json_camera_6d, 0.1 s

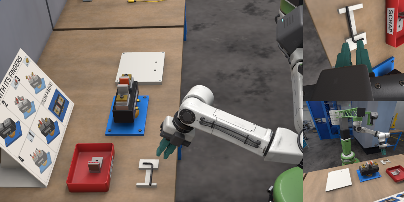R 36 159 1436, -43 71 55, -90 -37 -22, 14. Base. Camera 1117, -8 -78 -62
{"arm": {"position": [0.036, 0.159, 1.436], "rotation": [-0.048, 0.596, -0.802, -0.900, -0.374, -0.224], "gripper": 0.014}, "base": [0.000, 0.000, 0.000]}

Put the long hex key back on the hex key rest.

{"arm": {"position": [0.053, 0.131, 1.412], "rotation": [-0.048, 0.597, -0.801, -0.900, -0.373, -0.224], "gripper": 0.054}, "base": [0.000, 0.000, 0.000]}
